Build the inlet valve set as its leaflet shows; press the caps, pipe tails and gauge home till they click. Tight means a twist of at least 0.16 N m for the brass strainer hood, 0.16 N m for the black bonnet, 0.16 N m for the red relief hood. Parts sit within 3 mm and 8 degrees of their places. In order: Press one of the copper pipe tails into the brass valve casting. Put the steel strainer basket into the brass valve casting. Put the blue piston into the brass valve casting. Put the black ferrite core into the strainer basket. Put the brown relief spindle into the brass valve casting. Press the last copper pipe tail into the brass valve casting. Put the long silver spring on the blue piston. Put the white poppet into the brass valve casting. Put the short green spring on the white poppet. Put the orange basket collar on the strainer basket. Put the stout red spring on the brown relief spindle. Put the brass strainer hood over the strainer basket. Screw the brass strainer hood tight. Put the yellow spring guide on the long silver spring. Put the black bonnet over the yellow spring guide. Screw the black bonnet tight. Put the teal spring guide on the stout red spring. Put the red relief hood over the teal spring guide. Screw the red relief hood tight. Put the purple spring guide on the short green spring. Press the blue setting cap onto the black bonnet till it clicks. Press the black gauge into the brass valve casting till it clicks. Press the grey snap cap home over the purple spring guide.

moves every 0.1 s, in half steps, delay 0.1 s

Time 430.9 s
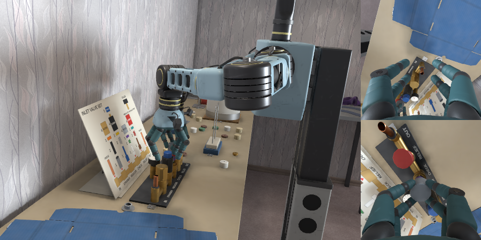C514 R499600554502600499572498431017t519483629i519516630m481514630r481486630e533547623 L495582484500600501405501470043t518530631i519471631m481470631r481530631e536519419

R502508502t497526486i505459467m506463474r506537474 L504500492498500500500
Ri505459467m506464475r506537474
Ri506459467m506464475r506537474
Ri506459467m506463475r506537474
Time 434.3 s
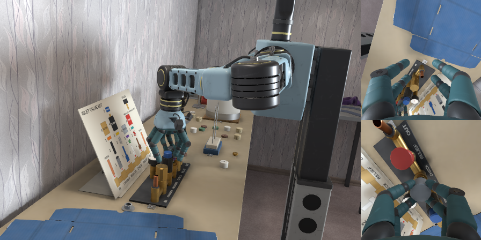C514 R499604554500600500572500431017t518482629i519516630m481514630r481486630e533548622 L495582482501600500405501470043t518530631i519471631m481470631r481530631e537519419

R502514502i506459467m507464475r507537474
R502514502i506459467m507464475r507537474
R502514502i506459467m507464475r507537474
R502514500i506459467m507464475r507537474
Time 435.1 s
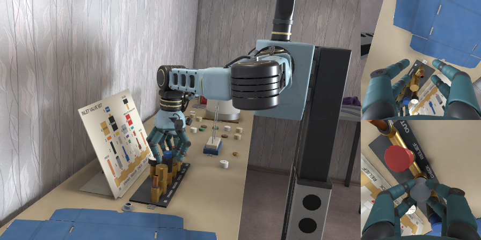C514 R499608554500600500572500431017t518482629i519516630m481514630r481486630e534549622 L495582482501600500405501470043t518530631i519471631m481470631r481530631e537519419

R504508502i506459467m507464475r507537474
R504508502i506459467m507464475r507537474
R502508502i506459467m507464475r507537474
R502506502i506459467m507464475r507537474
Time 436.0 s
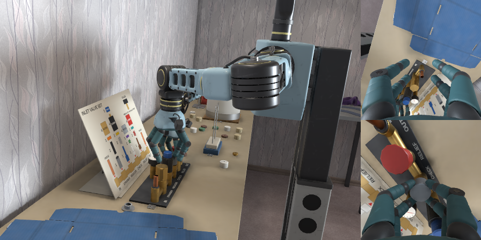C514 R499610554500600500572500431017t518482629i519516630m481514630r481486630e534550622 L495582482501600500405501470043t518530631i519471631m481470631r481530631e537519419

Ri506459467m507464475r507537474
Ri506459467m507464475r507537474
R502502502i506459467m507464475r507537474
R502508502i506459467m507464475r507537474
R502514502i506459467m507464475r507537474
R502518502t498529484i506457464m507461472r506539471
R502522502t498532481i505455458m506458466r506543465 L502500502
R502524502t498535477i504453451m505454459r505546458
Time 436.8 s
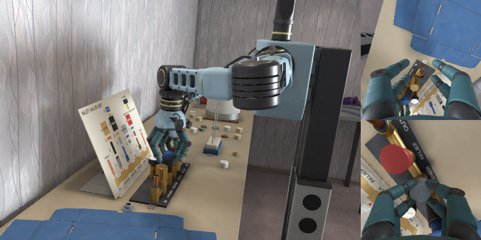C514 R499611554499600500572500431017t519483629i519516629m481514630r481486630e534550622 L496582482500600500405501470043t518530631i519471631m481470631r481530631e536519419

R502526502t500537474i500451453m500453452r500548452
R502526502i500452454m500453453
Rt500536475m500454454r500547453
R504526502
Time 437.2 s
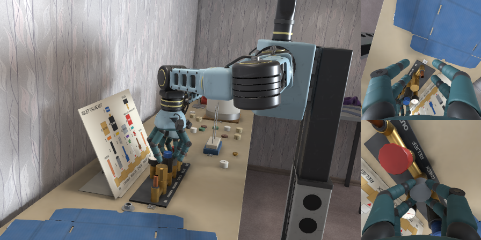C514 R499611554499600500573500431016t520484628i519516629m481512629r481487629e534550621 L496583482500600500405501470043t518530631i519471631m481470631r481530631e536519419

hold
R504526504
hold
R504526504
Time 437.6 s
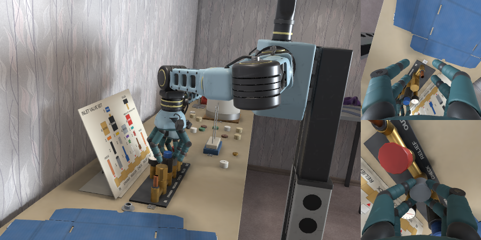C514 R499611554500600500573500431016t521484628i519516629m481512628r481487629e534550621 L496583482500600500405501470043t518530631i519471631m481470631r481530631e536519419

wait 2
R504518504
R504510504
R504502504
R504496504
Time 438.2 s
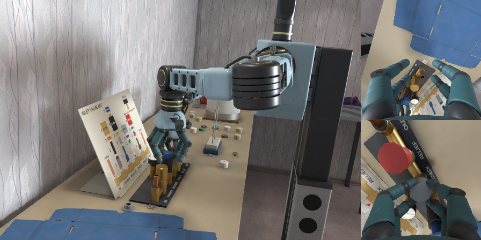C514 R499611554500600500573500431016t521484628i519517629m481512628r481487629e534550621 L496583482501600501405501470043t518530631i519471631m481470631r481530631e536519419

R504494504
R504494504500500502500
hold
hold
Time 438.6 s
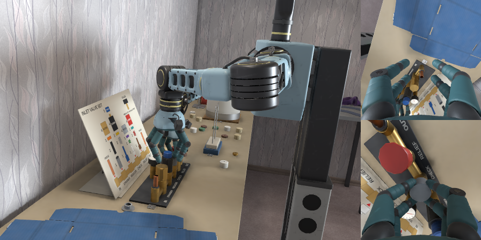C514 R499611554500600500573500431016t521484628i519517629m481512628r481487629e534550622 L495583482501600501405501470043t518530631i519471631m481470631r481530631e536519418

R504498502500500500500
hold
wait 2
R504496502500500502500t497531481i500454463m500459465r500543463 L504470502
R504494504t499514494i500477489m500479489r500522488 L504440502
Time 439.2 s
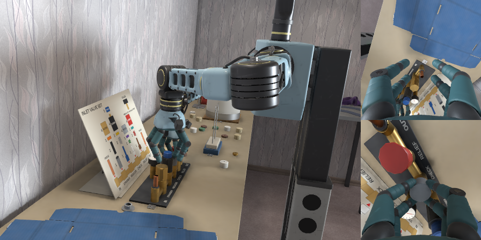C514 R499611554501600500573500432016t521484628i519517629m481512628r481487629e534550621 L495582482501600500405501470043t518530631i519471631m481470631r481530631e537519418

Rt500499500i500501500m500501500r500499500 L504408502
Rt500497500i500503500m500502500r500497500 L504394502
Rt500496500i500504500m500503499r500496500 L506408502
Rt499493501i500507500m500509500r500491500 L504432504
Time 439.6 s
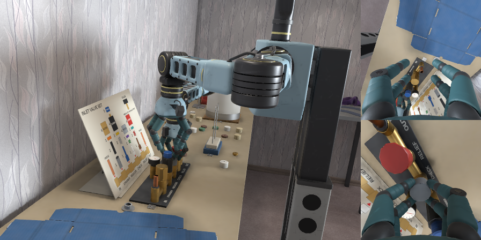C514 R499611554500600500573500432022t522481628i519520630m481516629r481483630e534550622 L495569482500600501405500470043t518530631i519471631m481470631r481530631e537517418

Rt498490502i500508501m500512501r500489501 L504460504
R502494502t498494502m500513502r500489501
R502476500i500503501m500506501r500495501
R506454502t499500501m500502501
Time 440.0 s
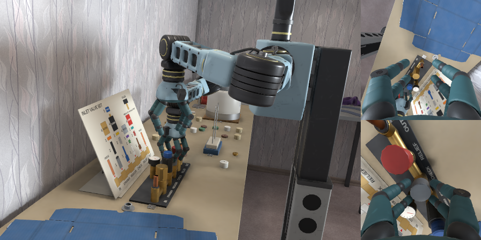C514 R499610554500600501573500432038t520473630i519527630m481527630r481473631e534550622 L496563483500600500405501470043t518530631i519471631m481470631r481530631e536516419

R522424508r500501500
R540400516
R562384522m500499500
R574382528e502454546
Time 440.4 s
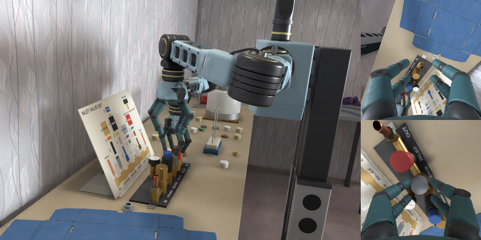C514 R502598555499600500573501431038t519473631i519527631m481528631r481472631e534546626 L496563483501600501405501470043t518530631i519471631m481470631r481530631e536516419

R576392528e500444544
R570406526e498436542
R554430520e496442530
R538452514e496454518
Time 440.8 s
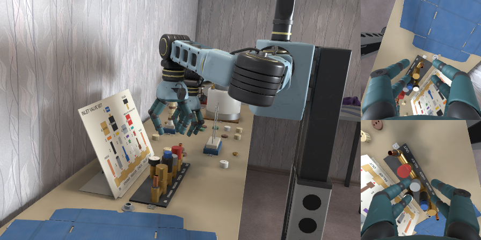C514 R513582559499600500573501431038t519473631i519527631m481527631r481473631e534537632 L496563483501600501405501470043t518530631i519471631m481470631r481530631e536516419

R522474510e498472510
Re500484508
hold
R504498502
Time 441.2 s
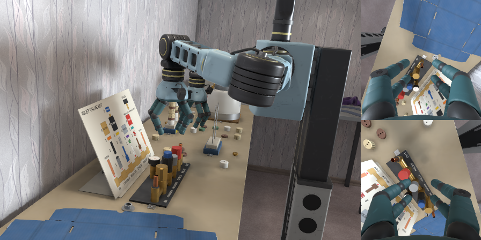C514 R517577560500600500573501431038t519473631i519527631m481527631r481473631e534533634 L496563483501600501405501470043t518530631i519471631m481470631r481530631e536516419

hold
hold
hold
hold
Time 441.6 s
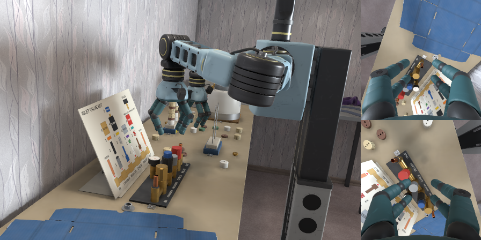C514 R517577560500600501573500432038t519473631i519527631m481527631r481473631e534533634 L496563483501600500405501470043t518530631i519471631m481470631r481530631e536516419

hold
hold
hold
hold
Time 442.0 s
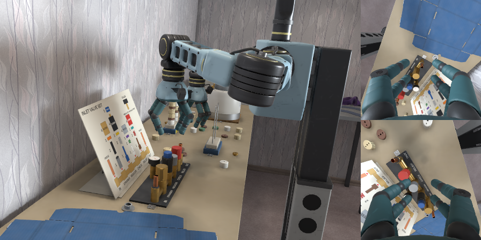C514 R517577560500600501573500432038t519473631i519527631m481527631r481473631e534533634 L496563483501600500405501470043t518530631i519471631m481470631r481530631e536516419

done
